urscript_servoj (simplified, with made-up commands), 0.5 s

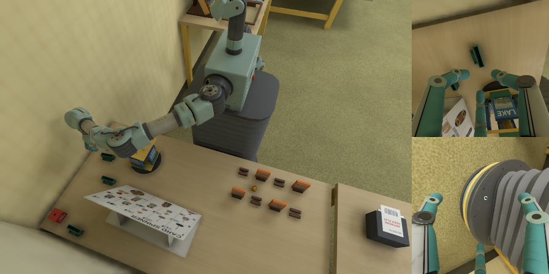R joints -20 36 -56 44 -56 33 36, -78 -313 407, -12 48 -87, 42 82 39, 142, tips 0 -82 147, 71 41 147, -71 41 147. L joints 82 51 -91 70 -122 99 -82, 561 421 875, -1 0 -100, 34 -94 0, 46, tips 0 31 147, 27 -15 147, -27 -15 147. Torso joints 365. Base. Camera -128 759 1820, 19 -50 -85, -94 -33 -1
right: servoj([-0.3505, 0.6258, -0.9706, 0.7634, -0.9767, 0.5708, 0.6343])
right: rq_move(0)
right: set_thumb([0.000, -0.082, 0.147])
right: set_index([0.071, 0.041, 0.147])
right: set_middle([-0.071, 0.041, 0.147])
left: servoj([1.4351, 0.8891, -1.5895, 1.2155, -2.1328, 1.7196, -1.4226])
left: rq_move(172)
left: set_thumb([0.000, 0.031, 0.147])
left: set_index([0.027, -0.015, 0.147])
left: set_middle([-0.027, -0.015, 0.147])
set_torso([0.365])
set_base([0.000, 0.000, 0.0000])

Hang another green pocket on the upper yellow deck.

right: servoj([-0.3511, 0.6253, -0.9695, 0.7630, -0.9762, 0.5709, 0.6328])
left: servoj([1.3321, 0.8026, -1.5918, 1.0194, -2.0776, 1.5707, -1.7030])
left: rq_move(173)
left: set_index([0.027, -0.016, 0.146])
left: set_middle([-0.026, -0.016, 0.146])
